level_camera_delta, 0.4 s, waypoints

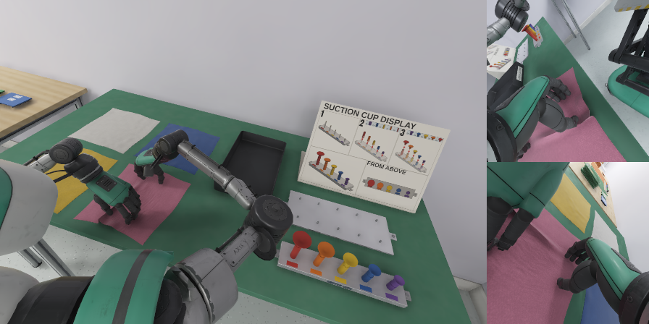R -241 603 551, 3 99 10, -95 0 31, 47, tips 15 16 125, 21 78 125, 4 78 125, -12 78 121, -28 80 109. L -292 604 397, 0 100 1, -95 0 31, 48, tips 15 -16 124, 21 -80 125, 4 -78 125, -12 -78 122, -28 -80 110. Base. Camera 619, 8 67 74, 99 -11 0

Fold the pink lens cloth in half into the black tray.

R505498499501500503499t500501500i500499501m500499501l500500500 L500502500500500499479t501486499i500508499m500504499r500506500l500506500 B500500500
